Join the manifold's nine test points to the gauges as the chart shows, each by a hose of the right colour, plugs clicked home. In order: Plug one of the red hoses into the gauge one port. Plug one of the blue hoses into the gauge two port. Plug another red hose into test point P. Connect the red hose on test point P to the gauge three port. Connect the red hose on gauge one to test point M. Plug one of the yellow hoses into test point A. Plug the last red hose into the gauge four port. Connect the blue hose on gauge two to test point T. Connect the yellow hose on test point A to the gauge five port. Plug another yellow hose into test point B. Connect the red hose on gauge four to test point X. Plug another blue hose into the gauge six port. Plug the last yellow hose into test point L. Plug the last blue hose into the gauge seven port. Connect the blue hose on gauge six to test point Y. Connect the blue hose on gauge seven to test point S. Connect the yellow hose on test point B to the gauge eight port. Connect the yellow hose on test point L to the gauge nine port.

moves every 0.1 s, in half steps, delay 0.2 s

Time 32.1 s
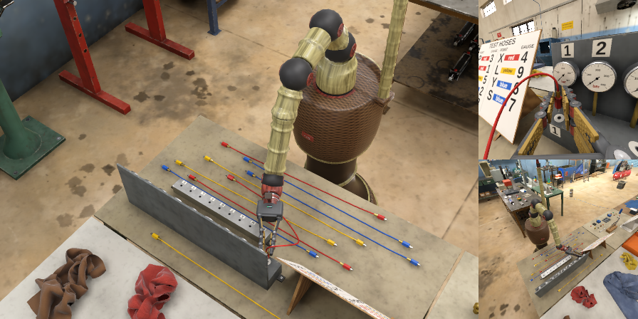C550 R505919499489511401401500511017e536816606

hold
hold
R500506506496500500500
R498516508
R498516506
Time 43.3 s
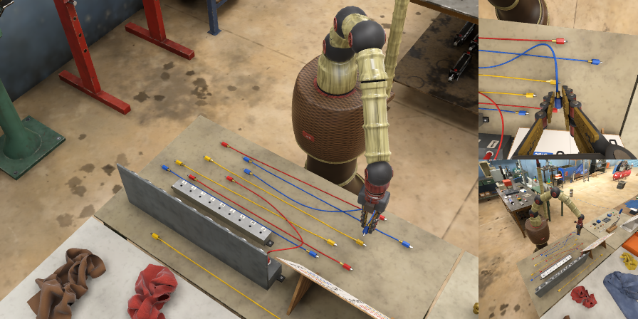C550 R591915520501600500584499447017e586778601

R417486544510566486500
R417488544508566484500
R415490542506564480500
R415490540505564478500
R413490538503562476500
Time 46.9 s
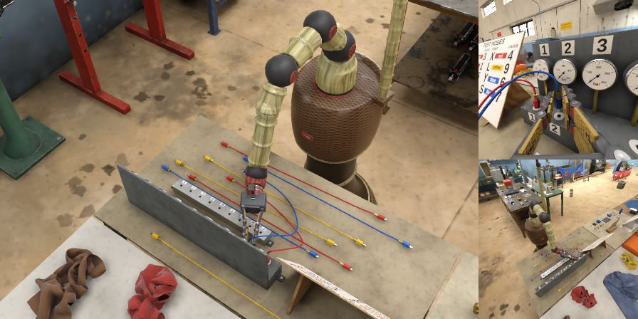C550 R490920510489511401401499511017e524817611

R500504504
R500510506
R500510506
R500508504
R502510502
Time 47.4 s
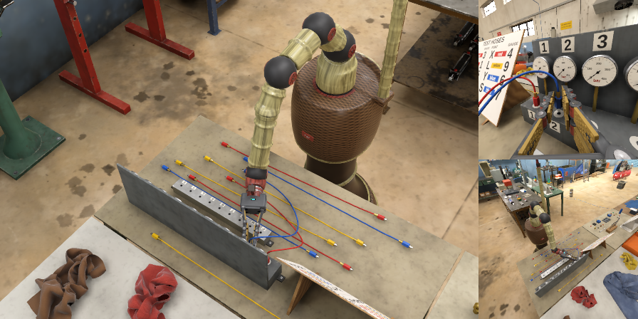C550 R490923511489511401401500511017e523818610

R502512504
R502514504
R502518506
R504522506
R504524506
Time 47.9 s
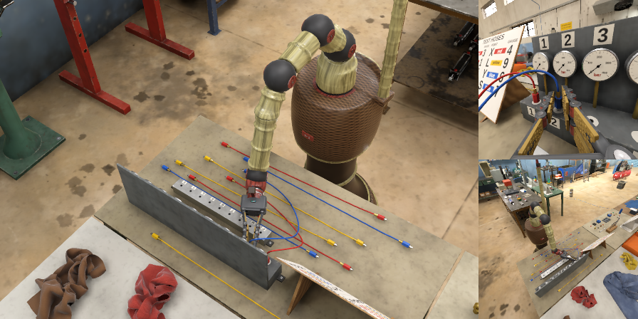C550 R490925511489510401401499511017e522821609

R504524506
R504524506
hold
hold
R502508504
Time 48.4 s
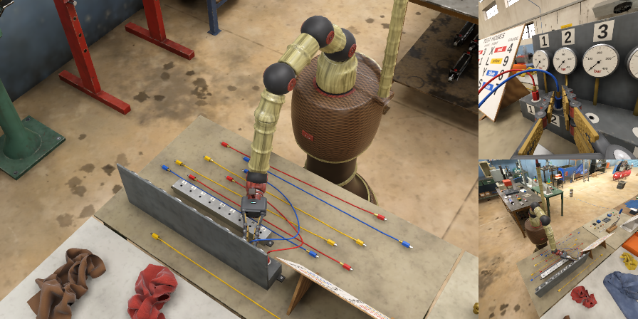C550 R490927511489508401401499511017e522824608

R502502502
R500496502
R500492502
hold
hold
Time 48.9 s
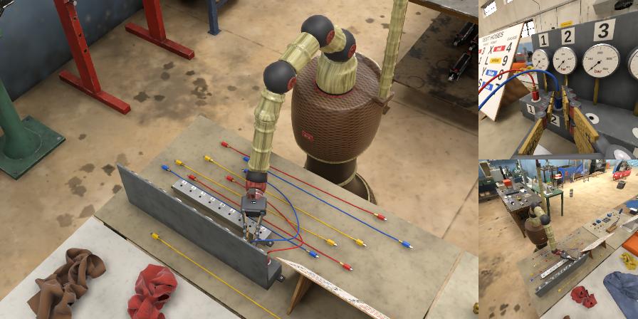C550 R490927510489511401401499511017e522823609

R500492502498500500511
hold
Re494500490
hold
hold
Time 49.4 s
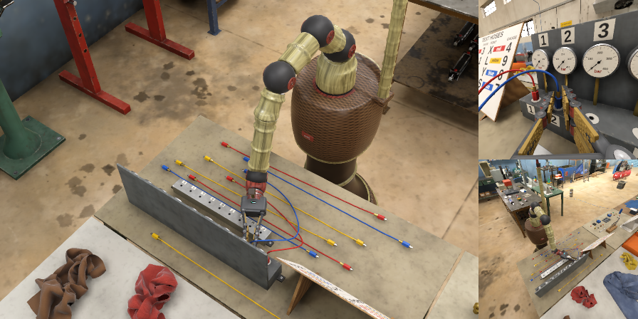C550 R490927510489511401401499511017e522822609

hold
hold
hold
R502496518
R505492542500500498500
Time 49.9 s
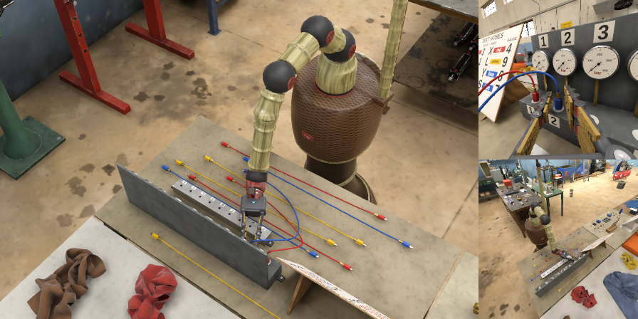C550 R490926510489510401401500511028e522821608

R512480570504496498500
R520466592508490498500
R530458601516480498500
R542452593526468499500
R554454573534456501500
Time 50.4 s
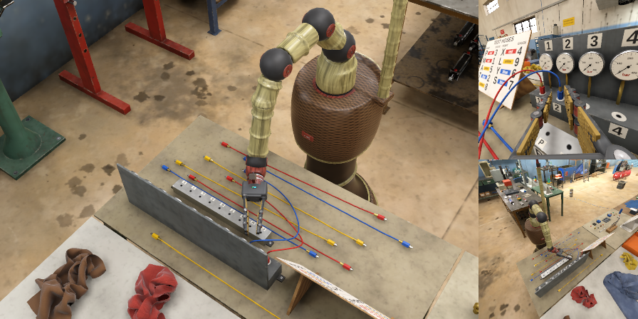C550 R493922527494516401400500506028e520814616

R563462553542448505500
R565472538544444511500
R567478526544442515500
R570482518542442519500
R570484512539440523500
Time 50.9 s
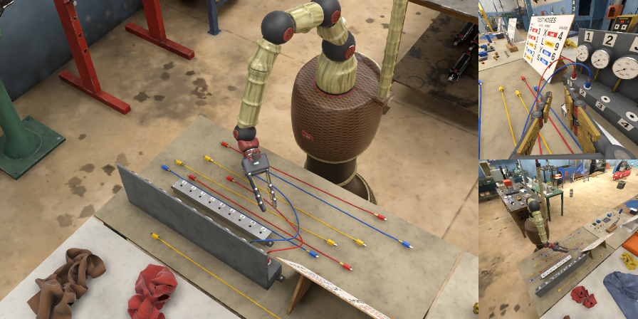C550 R509913543531549419407500464028e522788630

R574486508535440527500
R576488506531440529500
R576490504525438531500
R576492504521436533500
R576492504517434534500
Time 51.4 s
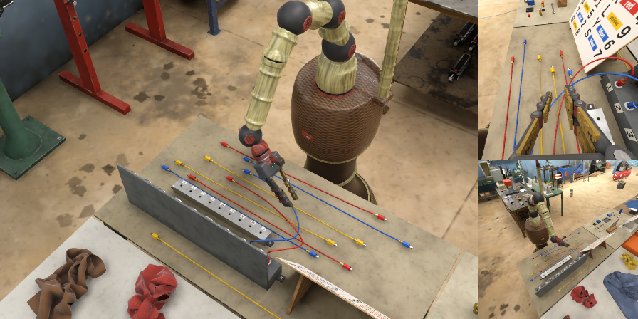C550 R530911546548580463439500421028e535774624

R578492502513432534500
R578494500507432532500
R578496502501430530500
R576496502497428528500
R576496504495428526500
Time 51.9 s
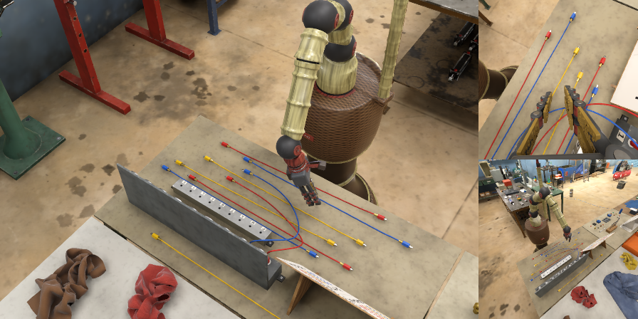C550 R551911547531595498497499400028e554769616

R574498504493426522500
R572500504492424518500
R570500502488424516500
R570502506488424512500
R568502506488422508500
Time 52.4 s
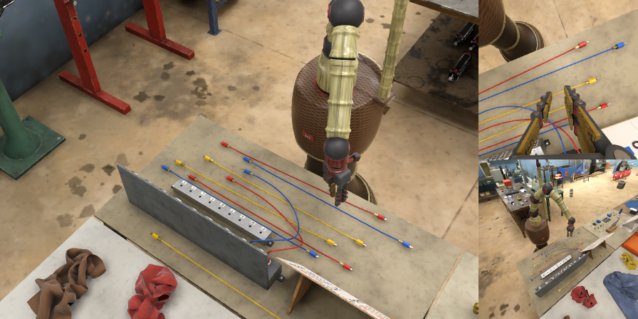C550 R571911547506600505563500422028e573766615

R566504504488422506500
R564506501490422504500
R564508501492420502500
R562510501492420500500
R562512501494420498500
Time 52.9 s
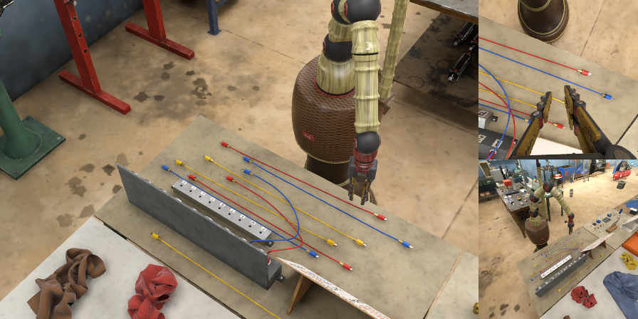C550 R590913548499600495599500486028e585764618

R562514499496420498500
R562522497496420496500
R558534497496422496500
R554546497498426498500
R544552497498444498500
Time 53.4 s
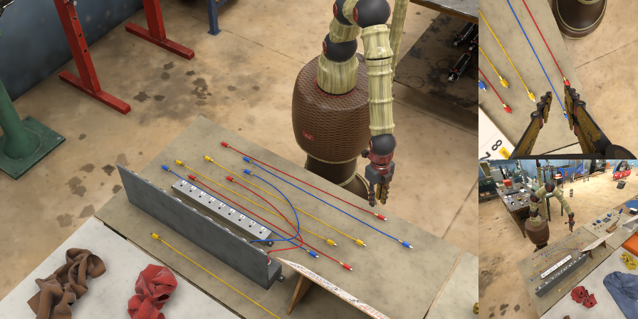C550 R607919547505600492581500558028e592767617

R528552501498468498500
R510538504498484498500
R502516504
hold
hold
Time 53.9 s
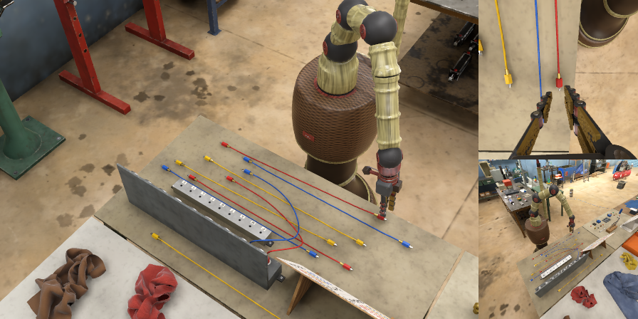C550 R615932546509599494554500584028e597776608

R500496502
hold
R498498504
R486510514
R475526521
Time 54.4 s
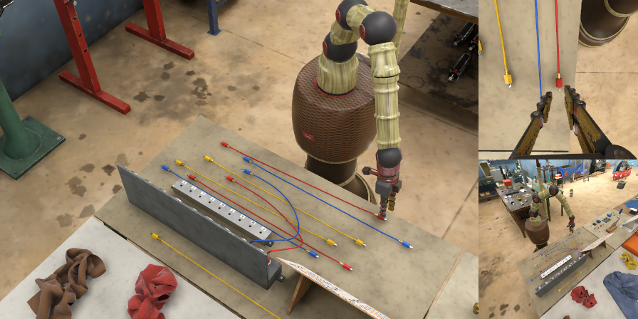C550 R615932546509599494554500584028e597776608

R475536523500500502500
R482538520
R490534514
R496524506500500500500
R500516502
